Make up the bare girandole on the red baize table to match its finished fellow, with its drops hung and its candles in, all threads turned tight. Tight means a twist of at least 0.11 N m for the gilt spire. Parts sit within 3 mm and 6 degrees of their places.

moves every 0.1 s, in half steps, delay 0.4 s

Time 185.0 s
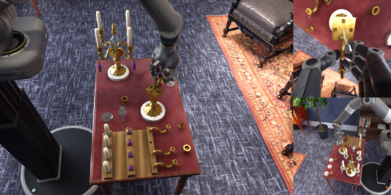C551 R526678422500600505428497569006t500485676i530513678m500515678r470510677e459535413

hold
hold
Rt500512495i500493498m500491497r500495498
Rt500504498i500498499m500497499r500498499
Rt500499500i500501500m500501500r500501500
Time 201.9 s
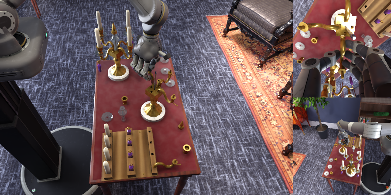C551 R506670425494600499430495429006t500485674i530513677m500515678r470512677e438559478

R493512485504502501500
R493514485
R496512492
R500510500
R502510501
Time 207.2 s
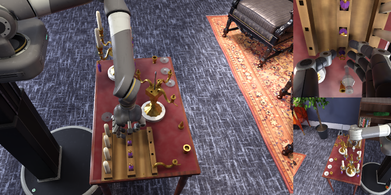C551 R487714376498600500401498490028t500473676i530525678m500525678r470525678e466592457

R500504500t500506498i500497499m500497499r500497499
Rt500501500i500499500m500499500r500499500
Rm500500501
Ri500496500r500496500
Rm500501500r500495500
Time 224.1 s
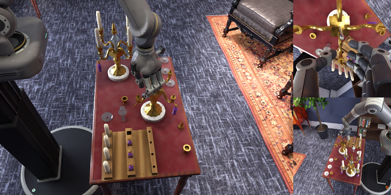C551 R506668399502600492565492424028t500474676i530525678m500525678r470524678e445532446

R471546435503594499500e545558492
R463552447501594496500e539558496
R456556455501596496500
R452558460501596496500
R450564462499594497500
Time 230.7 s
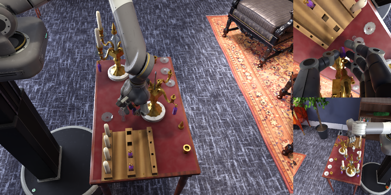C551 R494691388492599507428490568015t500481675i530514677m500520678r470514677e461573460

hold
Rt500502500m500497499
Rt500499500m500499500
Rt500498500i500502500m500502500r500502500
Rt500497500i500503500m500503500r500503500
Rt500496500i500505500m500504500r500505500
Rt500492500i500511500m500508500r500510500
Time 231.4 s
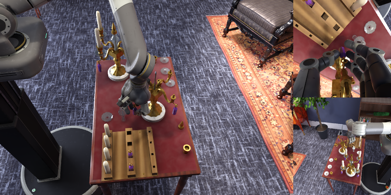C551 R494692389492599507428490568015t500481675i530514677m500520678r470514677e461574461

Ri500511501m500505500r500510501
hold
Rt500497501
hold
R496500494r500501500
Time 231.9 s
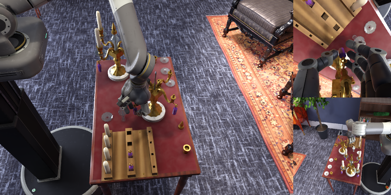C551 R494692389492599507428490568024t500476675i530519677m500524678r470519677e461574461

R486498485t500499500
R475496475
R464496462
R459496448501490498500t500502500i500499500m500499500r500499500
R461500436499474497500t500506498i500497499m500497499r500498499
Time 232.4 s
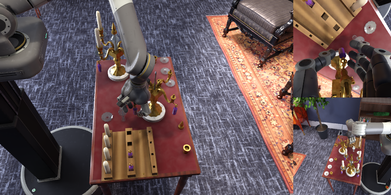C551 R494692388492599507428490568033t500471676i530527678m500527678r470527678e461574460

R477504418497452497500t500502500i500499500m500499500r500499500
R501510399496428494500t500504499i500498499m500497499r500498499e536500426
R517524394496418492500t500500501i500500501m500499500r500501500
R527540403498422493500t500503500i500498500m500498500r500499500
R526552431498438493500t500499501i500500501m500500501
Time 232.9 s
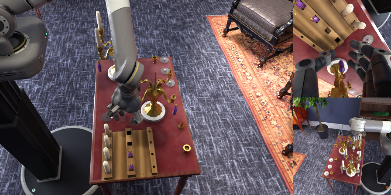C551 R485691376493600506421491561031t500472676i530526678m500527678r470526678e465571453

R515560463498462495500r500499501
R505560487499482497500i500501500m500501500
R503554499499494497500
R502544501t500499500
R500528500
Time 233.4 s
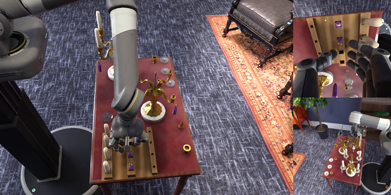C551 R489700351497600501400497498026t500475676i530524678m500524678r470525678e475573429

R499514502
R500506500
R500502500
hold
hold
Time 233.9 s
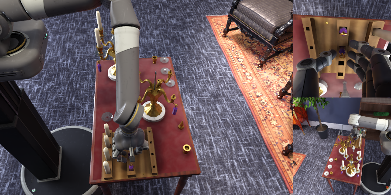C551 R490712349498600500401498490028t500473676i530525678m500525678r470525678e478582425

R500506500t500505500i500495500m500495500r500495500
R500514500
R500514500t500501500i500499500m500499500r500499500
R500510500t500504498i500498499m500498499r500498499
Rt500501500i500499500m500499500r500499500
Ri500498500m500498500
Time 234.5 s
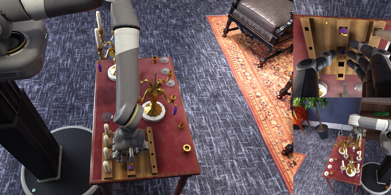C551 R490714349498600500401498490028t500474676i530525678m500525678r470524678e478583425

Rt500503500i500497500m500497500r500496500
Rt500504500i500495500m500496500r500495500
Rt500505500m500496500r500495500
Rt500499500i500495500m500501500r500499500
Rt500502499i500500499m500499499r500499499
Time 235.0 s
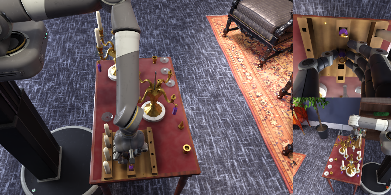C551 R490716349498600500401498490020t500478676i530521678m500521678r470521678e479585424

Rt500505498i500499499m500497499r500497499
Rr500497499
Ri500499500m500496499r500496499
hold
Ri500499500m500495499
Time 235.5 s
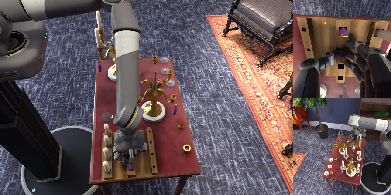C551 R490716349498600500401498490017t500479676i530517678m500520678r470517678e478585424

hold
R500498500
R500488500
R500474500
R500462500
R502454501500498500500e493472514
R511442506500494500500t500504499i500499500m500494498
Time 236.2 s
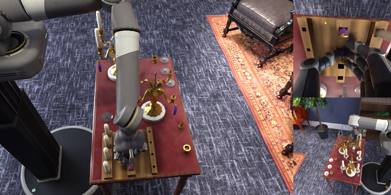C551 R490716349498600500401498490015t500481675i530516677m500520679r470516678e478584424

R523432514500486500500
R541418529500468500500
R556410540501450503500r500499500
R570408549501438503500
R577414554500430500500
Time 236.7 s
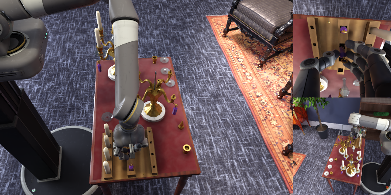C551 R490707349499600500401498488015t500481675i530515677m500520679r470514677e477577427

R582420558500422500500
R584428563502418501500
R589436566502416501500e481468506
R590444571500416500500
R590454577500414500500
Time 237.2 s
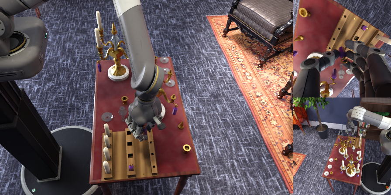C551 R507681361499600499418499442015t500481675i530515677m500520679r470513677e469558435

R590462582502414501500
R589474585502418501500
R588486589500422500500
R581500597501428498500
R571514602503434499500
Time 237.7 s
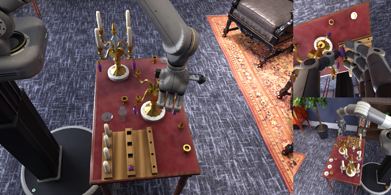C551 R529665378500600498478498402015t500481675i530515677m500520679r470513677e463549436

R557532606503444499500
R540550607501460498500
R513566604501478498500e504548544
R486576597
R464576581
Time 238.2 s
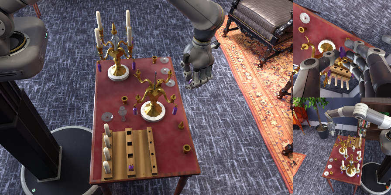C551 R554662407500600499557499418015t500481675i530515677m500520679r470513677e467555435

R449570563
R447558543
R454542529
R466526518
R478516509i500499500m500493498
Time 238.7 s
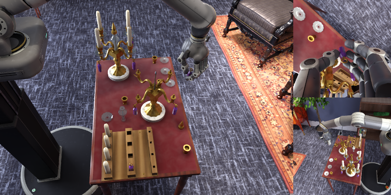C551 R555679434500600499572499431015t500481675i530515677m500520679r470513677e467566446

R489506502
hold
hold
R500500500
R499500497
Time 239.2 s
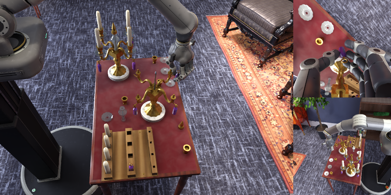C551 R544690442501600499572499430015t500481675i530514677m500520679r470513677e463565453

R489502490494500494500
R477502481488500485500
R476500483491500489500
R482498485
R488500485
R488500485
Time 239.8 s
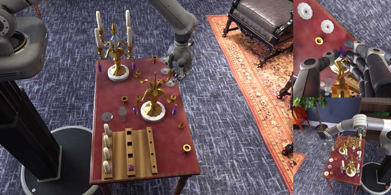C551 R543691440503600497572496430015t500481675i530514677m500519679r470513677e461564455

R487500489
R490502492
R496504494
R499504496
hold
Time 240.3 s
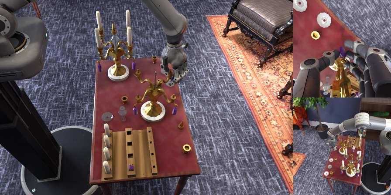C551 R538691436508599494571490431015t500481676i530514677m500519679r470513677e458559457

R500500500
R500500500
hold
Rt500503499m500494498
Rt500501500m500498499
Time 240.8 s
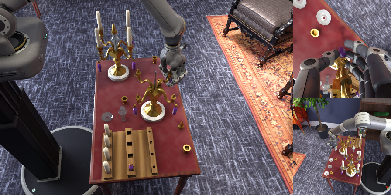C551 R537691435508599493571490431015t500481676i530514677m500519679r470513677e458558456

Rt500499500i500501500m500501500r500501500
R500500500t500498500i500503500m500502500r500503500
Rt500496500i500504500m500503500r500504500
Rt500495500i500505500m500504500r500505500
Rt500491500i500511501m500507500r500511501
Rm500505500r500511501
Rm500503499
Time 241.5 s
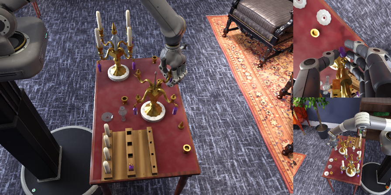C551 R537692435508599493571490431018t500480676i530514677m500521679r470514677e458559456

hold
Ri500502500
R506498506
R514498515
R525498525
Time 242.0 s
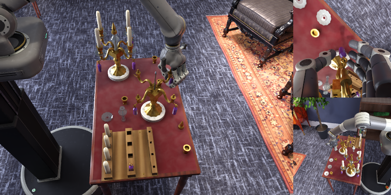C551 R537692435508599493571490431033t500471676i530526678m500527679r470526678e458559456

R533496534t500496500i500504500m500504500r500504500
R535498539t500487500i500512500m500512500r500513500
R531504540t500483500i500517500m500517500r500517500
R522526541501498503500
R514548547503500503500e514556509
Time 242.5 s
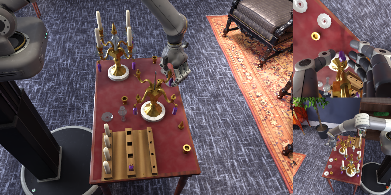C551 R540691438508599493571490431034t500470676i530528678m500527678r470527678e459561457

R499572546507500504500e514562507
R487584544507500504500
R481580536507500504500
R481566530505500504500
R484552522506500502500
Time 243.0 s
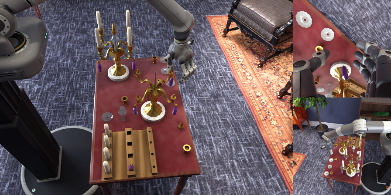C551 R546696450505600494571492431066t500455676i530544678m500544678r470544678e461572460

R488540517504500501500
R492526510502500501500
R493520508
hold
R499502502
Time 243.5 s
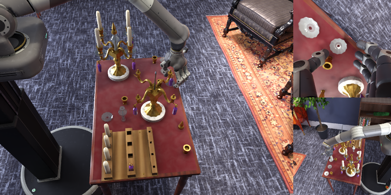C551 R542716460500600499572499430068t500453676i530545678m500545678r470544678e464586460

hold
hold
R500506500
R500512500
R498514499
R498514499t500504500i500496500m500496500r500496500
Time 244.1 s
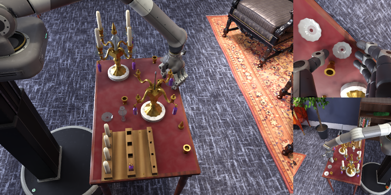C551 R541721462500600500572500430068t500453676i530545678m500545678r470544678e464590461

R500512500t500505500i500495500m500495500r500495500
R500510500i500495500r500495500
Rt500501500i500499500m500499500r500499500
Rt500504500i500498500m500498500r500498500
Rt500505499i500497499m500498500r500497499
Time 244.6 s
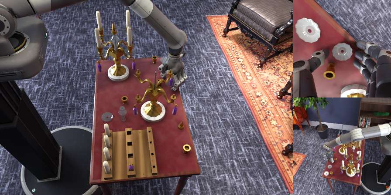C551 R540724462500600500572500430067t500454676i530544678m500544678r470544678e464592460

Rt500506499m500497500r500496499
Rt500506499i500496500m500497500r500496500
Ri500497500m500496500r500497500
Rt500504500i500497500r500497500
Rt500504500i500497500m500495500r500497500
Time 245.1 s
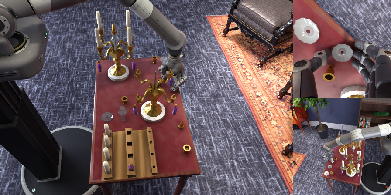C551 R541725462500600500572499430057t500459676i530540678m500540678r470540678e464593460

hold
R500500500t500504499i500498500m500494499r500498500
R500486500t500505499i500498500m500493499r500498500
R501468498
R504436493
R509412486499500502500i500499500m500493499r500499500
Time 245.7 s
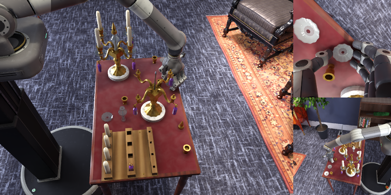C551 R541725462500600500572499430052t500464675i530534678m500539678r470534678e464593460

R517390474
R522380461e494430487
R521376450499500504500
R516378446497500503500
R502376444497500503500
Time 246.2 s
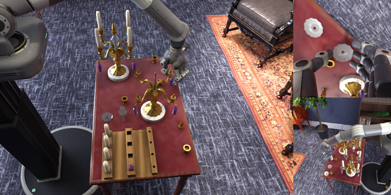C551 R542709460500600500572500431051t500464675i530532678m500538678r470532678e463583460

R484380448
R460394444497500503500
R442416442
R443450443
R454478448499500504500
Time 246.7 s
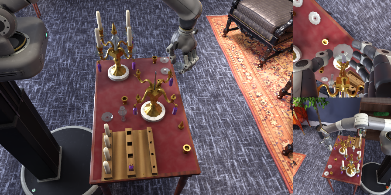C551 R545675446499600499572500431051t500464675i530532678m500538678r470532678e460561455

R469496460
R483502471e498496499
Re501502504
R497500497
hold
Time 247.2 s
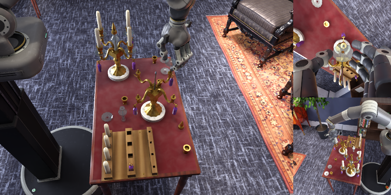C551 R532660431498600498572500431051t500464675i530532678m500538678r470532678e451541450

hold
R506510506497500501500
R513518513
R514524515
R513522513
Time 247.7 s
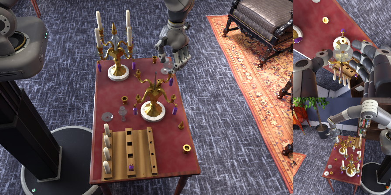C551 R531660428497600497572500431051t500464675i530532678m500538678r470532678e450540450

R504516506
R502510501
R500510500
R500514500
R499516497
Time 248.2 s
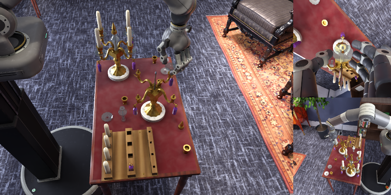C551 R533665431496600496572500431051t500464675i530532678m500538678r470532678e453545452

R499518497
R500518500
R500514500
R500508500
hold
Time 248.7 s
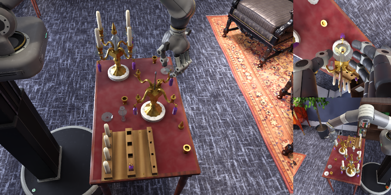C551 R533669431497600496572500431051t500464675i530532678m500538678r470532678e454547452

hold
Rt500504500m500495500
Rt500501500m500498500
Rt500499500i500501500m500501500r500501500
Rt500498500i500503500m500502500r500503500
Rt500496500i500504500m500503500r500504500
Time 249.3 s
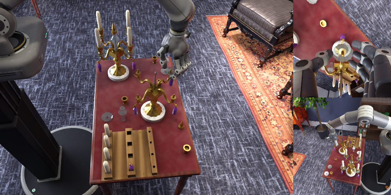C551 R533672431497600496572500431051t500464675i530532678m500539678r470532678e455548452

Rt500495500i500505500m500504500r500505500
Rt500492500i500510500m500507500r500510500
Rt500493500m500504499
Rm500501499
Rm500499500
R500498500
R500486500
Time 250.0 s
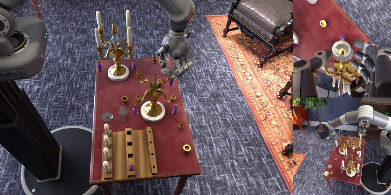C551 R533672431497600496572500431061t500459676i530538678m500543678r470538678e455548452

R497472497t500499500i500501500r500502500
R486466487500504500500
R471468473500510500500
R447478450501522498500
R427486429503532499500
R412490417503540499500
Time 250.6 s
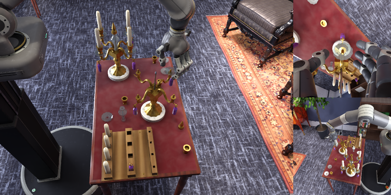C551 R533669431497600496572499431067t500454676i530544678m500545678r470544678e454546452

R405492413501546498500e468458483
R399494417501548498500e467462485
R395498424503548499500e470462481
R390514437501544498500e475468481
R387534453500536500500e482478483
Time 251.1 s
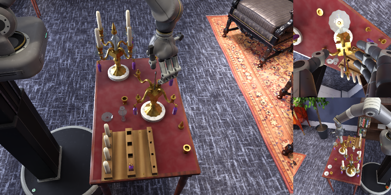C551 R517663415498600498553500415068t500454676i530544678m500545678r470545678e446534447

R391558480499520502500
R401576498
R421586509
R436588514500500500500
R449586519e555538474
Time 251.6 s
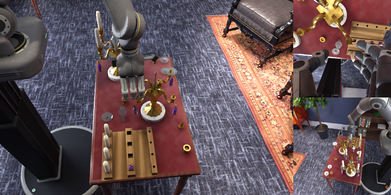C551 R488666396500600501514501401068t500454676i530545678m500545678r470545678e439524442

R458584517e556552490
R464582517e556570517
R470586515e553590542
R476592515e550608553
R483582511e537598546
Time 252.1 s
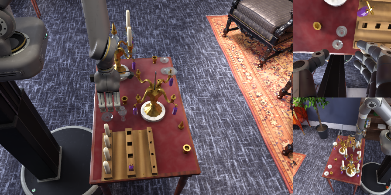C551 R467689398500600500511500401068t500454676i530545678m500545678r470545678e449530435

R494560506e524574536
R497540501e514552522
R497530501e510538514
R499520502e506522508
Re501510503
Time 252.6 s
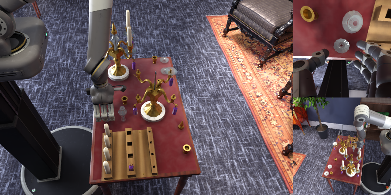C551 R459712402499600500511500401068t500454676i530545678m500545678r470545678e463555444

R500500500
hold
hold
R500504500
R498512499
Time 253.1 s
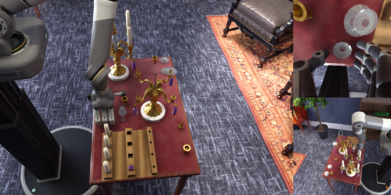C551 R458721402500600500511500401068t500454676i530545678m500545678r470545678e466564448

R498514499
R500514500t500501501i500499501m500498500r500499501
R500512500t500505501i500495501m500495500r500495501
R500510500t500505500m500495500
R500506500t500505500i500495500m500495500r500495500
